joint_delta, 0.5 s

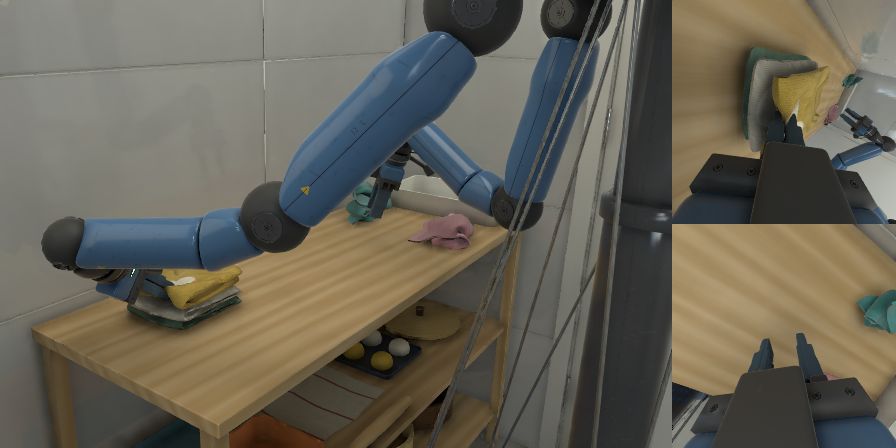R joints 12 5 116 6 -105 -49, 499 -278 102, 29 5 -95, 62 -77 16, 35. L joints 26 35 50 50 -103 -16, 594 278 66, 7 -79 -61, 6 -61 79, 7. Torso joints 658. Base. Camera -242 949 526, 54 -78 -31, -82 -58 2

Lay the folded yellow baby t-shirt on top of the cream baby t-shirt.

L500500499500500500515 B500500500
